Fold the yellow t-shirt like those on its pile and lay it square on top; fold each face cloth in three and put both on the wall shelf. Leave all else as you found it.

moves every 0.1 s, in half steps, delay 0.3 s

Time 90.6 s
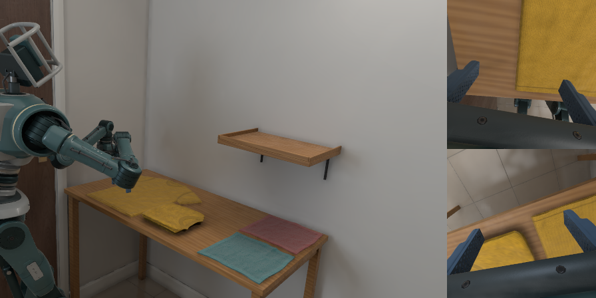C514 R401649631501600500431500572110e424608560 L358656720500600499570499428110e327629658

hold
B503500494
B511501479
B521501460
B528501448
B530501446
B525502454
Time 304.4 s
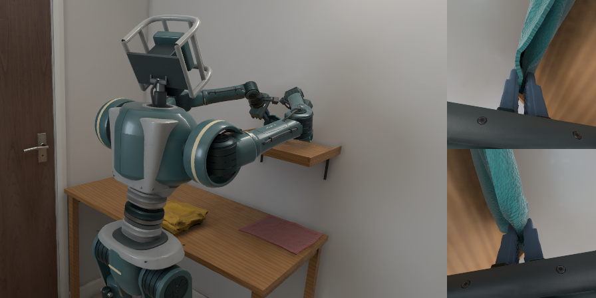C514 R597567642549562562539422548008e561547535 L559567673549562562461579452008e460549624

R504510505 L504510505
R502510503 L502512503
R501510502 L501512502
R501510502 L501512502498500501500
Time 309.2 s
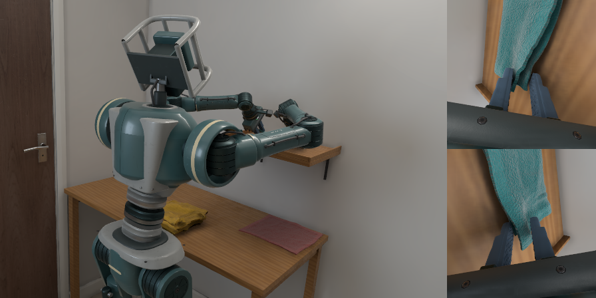C514 R589582632544569557544428554025e569551525 L550581662545570556457572445024e450554631

R468466457497500500503 L468466457500498500503
R467466455 L467466455e474472505
R469472458 L469472458500500500500e478476504
R481484474 L481484474
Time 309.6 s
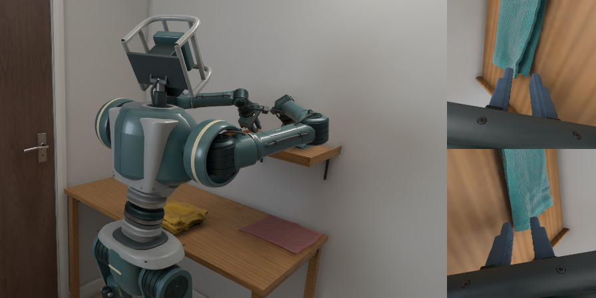C514 R583576624544570556543428555027e571546519 L544576654545569556457572445027e445551632

L492494493
L501500502
hold
hold
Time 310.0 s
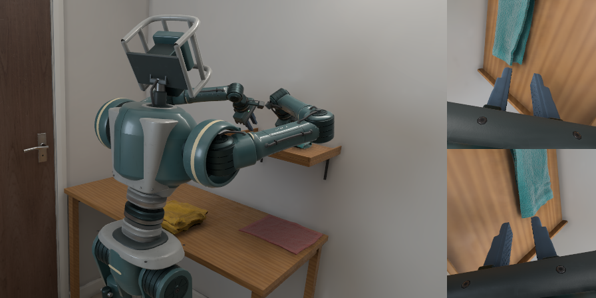C514 R578572618544570556543428554028e572544514 L539572649545569557457572446027e442548633

hold
R491496494500500500503 L497496492500500500503
R485492486502500499505 L492492483501500502505
R481486477 L485486476
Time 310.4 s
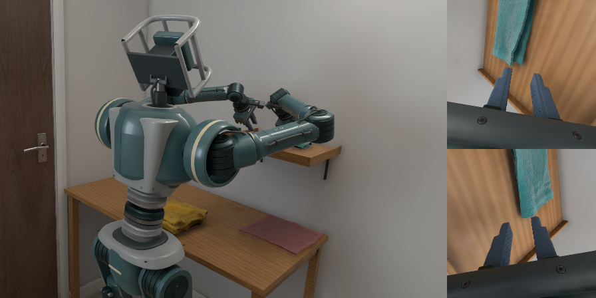C514 R579572618544570556544428555028e572544514 L539572649545569556457572445027e442548633

R477482469 L477484469500500500500
R473482463 L470482463
R465484456497500500504 L465482456500500500504
R459488445 L461486447
